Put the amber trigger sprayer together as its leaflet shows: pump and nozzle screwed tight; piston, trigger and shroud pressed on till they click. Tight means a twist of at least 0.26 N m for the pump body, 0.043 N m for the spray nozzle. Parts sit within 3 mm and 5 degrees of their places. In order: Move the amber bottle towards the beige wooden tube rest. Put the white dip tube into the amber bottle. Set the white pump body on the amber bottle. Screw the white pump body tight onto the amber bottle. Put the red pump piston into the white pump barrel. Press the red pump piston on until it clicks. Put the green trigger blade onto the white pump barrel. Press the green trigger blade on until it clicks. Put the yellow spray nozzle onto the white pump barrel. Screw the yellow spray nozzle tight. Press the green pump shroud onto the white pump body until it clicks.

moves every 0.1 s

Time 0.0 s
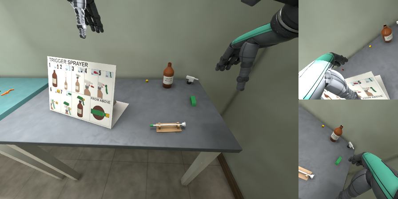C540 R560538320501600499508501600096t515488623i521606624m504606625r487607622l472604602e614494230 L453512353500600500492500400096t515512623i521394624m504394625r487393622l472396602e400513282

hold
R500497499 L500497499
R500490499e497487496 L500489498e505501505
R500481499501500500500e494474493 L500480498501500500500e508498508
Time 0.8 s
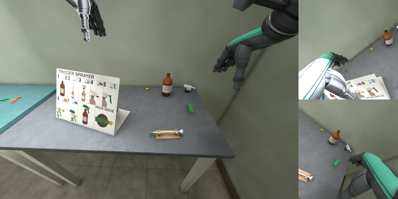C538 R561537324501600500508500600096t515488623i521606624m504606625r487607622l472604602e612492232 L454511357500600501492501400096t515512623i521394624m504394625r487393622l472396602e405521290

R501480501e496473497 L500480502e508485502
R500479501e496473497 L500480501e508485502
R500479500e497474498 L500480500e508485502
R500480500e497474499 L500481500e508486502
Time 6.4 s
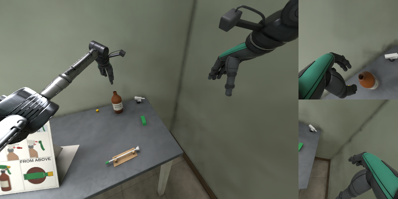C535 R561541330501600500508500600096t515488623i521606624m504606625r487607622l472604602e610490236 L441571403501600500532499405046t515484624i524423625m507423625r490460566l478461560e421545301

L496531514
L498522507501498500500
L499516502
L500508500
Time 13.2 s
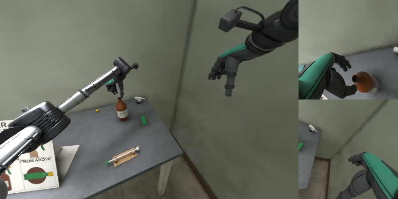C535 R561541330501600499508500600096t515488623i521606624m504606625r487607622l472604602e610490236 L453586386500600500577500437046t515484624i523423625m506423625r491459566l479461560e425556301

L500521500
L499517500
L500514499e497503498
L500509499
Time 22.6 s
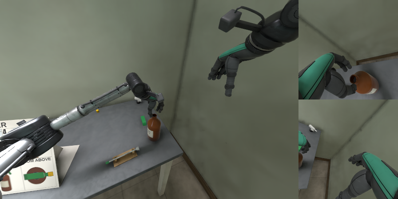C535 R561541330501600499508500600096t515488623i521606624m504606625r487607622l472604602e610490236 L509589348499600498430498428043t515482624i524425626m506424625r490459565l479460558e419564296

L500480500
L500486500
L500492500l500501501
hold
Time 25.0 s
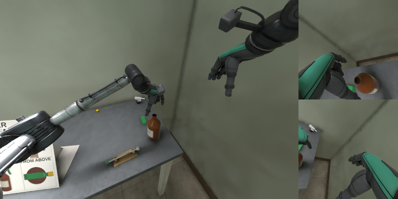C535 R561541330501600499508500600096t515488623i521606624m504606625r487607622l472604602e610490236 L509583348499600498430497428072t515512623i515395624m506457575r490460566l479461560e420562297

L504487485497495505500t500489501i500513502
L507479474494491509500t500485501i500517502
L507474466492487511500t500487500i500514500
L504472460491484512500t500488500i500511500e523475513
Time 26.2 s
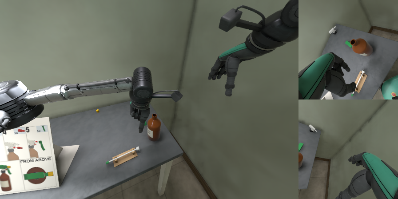C535 R561541330501600500508500600096t515488623i521606624m504606625r487607622l472604602e610490236 L491586321485595473505474404019t515477624i515430625m506457574r490460566l479461560e414538299

L480552503512478507500t500499500i500502500m500499500r499500500l500499500e501516500
L486550503513480507500t500494499i500506499m500500499r500500499l500500499e509518503
L491548502512482507500t499503501i499495501m500500501r500500501l500500501e518510507
L494542502510486506500e519509507
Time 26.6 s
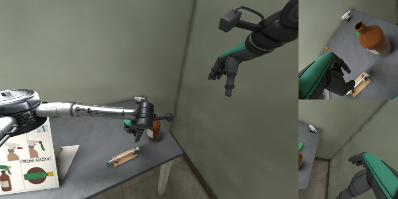C535 R561541330501600500508500600096t515488623i521606624m504606625r487607622l472604602e610490236 L485607322482597485534491406011t515472623i516436625m506457573r490460565l479461559e417544300

L496534502507490504500e516511505
L498525500504494502500
L499518500
L500509500
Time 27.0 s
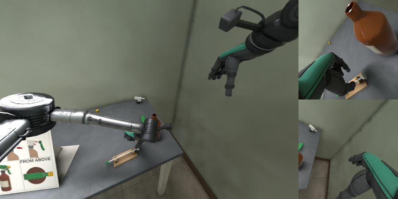C535 R561541330501600499508501600096t515488623i521606624m504606625r487607622l472604602e610490236 L483618323480597489544499410016t515475624i515431625m506457574r490459566l478461560e421548301

hold
hold
L500505499
L500511499
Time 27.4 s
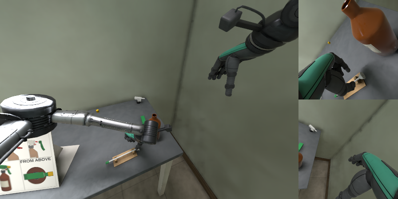C535 R561541330501600500508500600096t515488623i521606624m504606625r487607622l472604602e610490236 L483620323480597490543499410016t515475624i515431625m506457574r490459566l478461560e422549301

L500518499
L500522500
L500521500
L500518500
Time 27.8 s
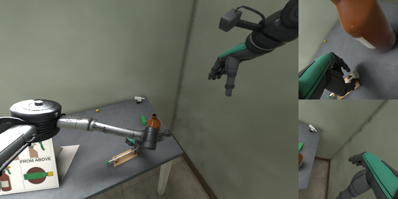C535 R561541330501600499508500600096t515488623i521606624m504606625r487607622l472604602e610490236 L483628323480597489544499410016t515475624i515431625m506457574r490459566l478461560e423553301

L500513499
L500510499e503502500
L500505500
hold
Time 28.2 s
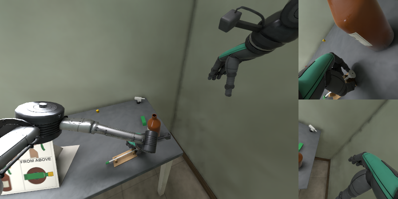C535 R561541330501600500508500600096t515488623i521606624m504606625r487607622l472604602e610490236 L484632323480597489543499410016t515475624i515431625m506457574r490459566l478461560e424555301

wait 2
Lt500497500i500503500
Lt500494500i500505500
Li500505500
Lt500495500i500505500
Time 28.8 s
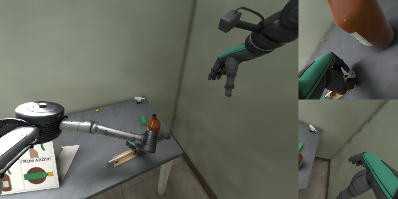C535 R561541330501600499508500600096t515488623i521606624m504606625r487607622l472604602e610490236 L483632323480597489543499410009t515470624i515436626m506457574r490459566l478461560e424555301

Lt500496500i500505500
Lt500496500i500506500
Lt500496500i501506500
Lt500496500i501506500
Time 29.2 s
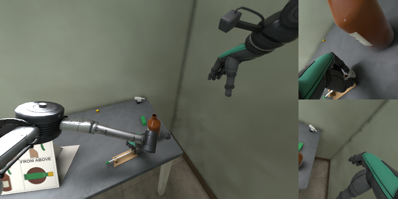C535 R561541330501600499508500600096t515488623i521606624m504606625r487607622l472604602e610490236 L483632323480597489543499410001t515466624i516442626m506457574r490459566l478461560e424555301

Lt500496500i501506500
Lt500495500i501506499
Lt500495500
Lt500496498i500505498
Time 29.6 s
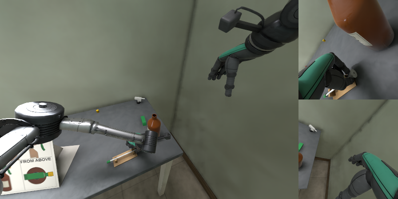C535 R561541330501600499508500600096t515488623i521606624m504606625r487607622l472604602e610490236 L483632323480597489543499410000t515462625i517447626m506457574r490459566l478461560e424555301

Lt501492497i501509497m500500498r500500498l501500498
Lt501488495i502513495m500500497r500500497
Lm500500497r500500497l501500497
Lt500492498i501507498m500500497r500500497
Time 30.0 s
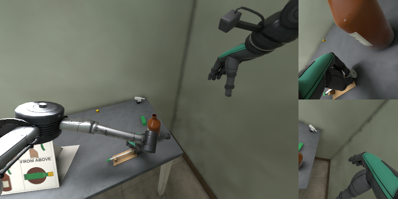C535 R561541330501600499508500600096t515488623i521606624m504606625r487607622l472604602e610490236 L483632323480597489544499410000t515461624i517450625m506457571r490460563l479461557e424555301

Lt501495499i501504499m500500497r500500497l500500498
Lm500500497r500500497l500500498
Lt501494498m500500497l500500498
L500498500t500493497m500500497r500499498l500499498
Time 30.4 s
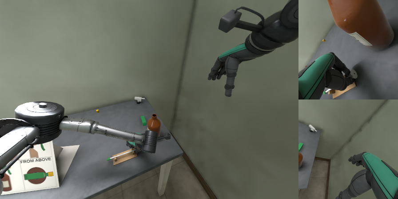C535 R561541330501600499508500600096t515488623i521606624m504606625r487607622l472604602e610490236 L483632323480597489544499410000t515463625i517449625m506456568r490460560l479461555e424555301

L499489499
L498477499
L493462497
L488451494e482472498
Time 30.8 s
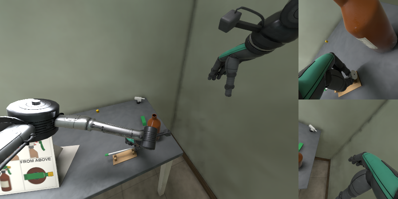C535 R561541330501600499508501600096t515488623i521606624m504606625r487607622l472604602e610490236 L482624322480597490543499410000t515463624i517450625m506456566r490459559l479460553e421551300

L481443490t502491497m500499499r499499499l500499499e476464495
L476440488t502490497i501506498e471464490
L474438489500501499500t502488496i501507497m500499498r500499498l500499498e465470483
L477438493502501496500t502487496i501509497e465473479
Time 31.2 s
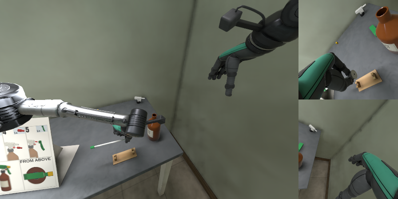C535 R561541330501600499508501600096t515488623i521606624m504606625r487607622l472604602e610490236 L473600318481598491543500410000t515462624i517450625m506455564r490458557l478458552e409537296

L489443505505501487500t502486495i501510496r500499499e467480476
L502451517508501479500t503484495i502510496e468487475
L511454524510500474500m500500499e472491476
L516456524511500472500t502488496i501510496
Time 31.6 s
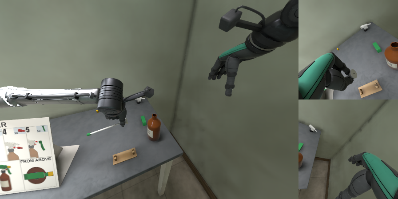C535 R561541330501600499508500600096t515488623i521606624m504606625r487607622l472604602e610490236 L474579324506600501542498409000t515460623i519449625m506455563r490457556l478458551e396531287

L518454521512500471500t502488496i501513495r500500499
L519454517512500471500
L521454515512500471500
L524457514511500471500t503487495
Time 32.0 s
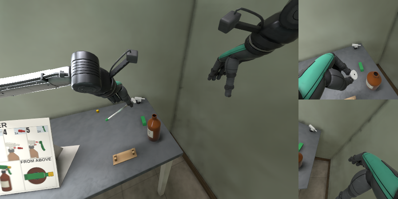C535 R561542330501600499508501600096t515488623i521606624m504606625r487607622l472604602e610490236 L483560332545588516540496409000t515460624i520451625m506455563r490457556l478458551e390531280

L528465515511501471500
L531474517510502471500e498509499
L533488520509503471500e502513503
L534499522508504472500
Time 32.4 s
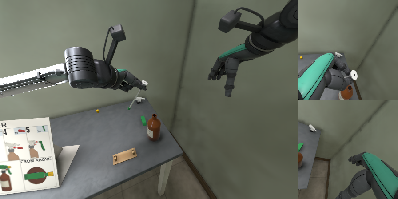C535 R561541330501600499508500600096t515488623i521606624m504606625r487607622l472604602e610490236 L497547339576560525536493407000t515460624i520451625m506455563r490457556l478458551e389534280

L532510521506505476500
L527516519504504481500t505487495i499511495
L519519513503503487500
L512516508502502492500
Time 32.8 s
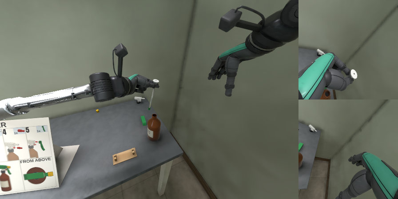C535 R561541330501600499508500600096t515488623i521606624m504606625r487607622l472604602e610490236 L508551346590536523528490405000t516460624i518451625m506455563r490457556l478458551e393544283

L506510503
Lt504488496i501508497
Lt503493498i500504499
Lt502495499i500504499m500500501r500500501
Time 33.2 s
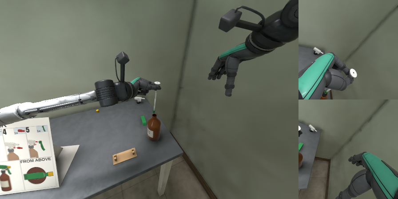C535 R561541330501600500508500600096t515488623i521606624m504606625r487607622l472604602e610490236 L510553347592533522527490404000t516460624i517449625m506455563r490457556l478458551e393546284

Lm500500502l500500501
L501502500r500500501
L501504500t503493498r500500501l501501501
L502507500
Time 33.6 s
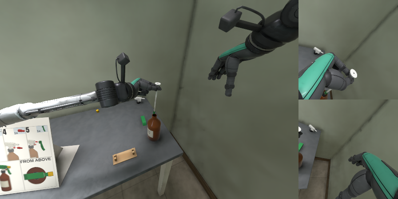C535 R561541330501600499508500600096t515488623i521606624m504606625r487607622l472604602e610490236 L510554347592533522527490404000t516461624i517450625m506455564r490457557l478459552e394547284

L502508499
L502510499
L501511499
L501511500
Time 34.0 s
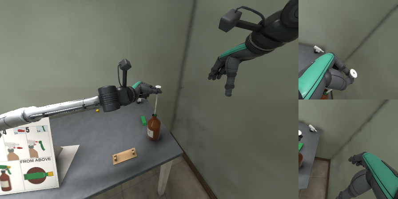C535 R561541330501600499508500600096t515488623i521606624m504606625r487607622l472604602e610490236 L511558347592533522527490404000t516461624i517450625m506455564r490458557l479459552e394549284

L500510500e499502499
L500510500
L500509500
L500506500
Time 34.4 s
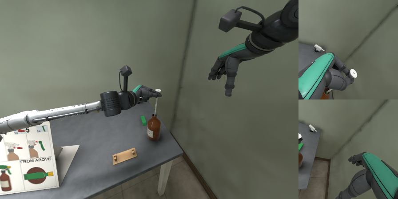C535 R561541330501600499508500600096t515488623i521606624m504606625r487607622l472604602e610490236 L511562347592533522527490404000t516461624i517450625m506455564r490458557l479459552e394550284

L500502500
hold
hold
L499511499
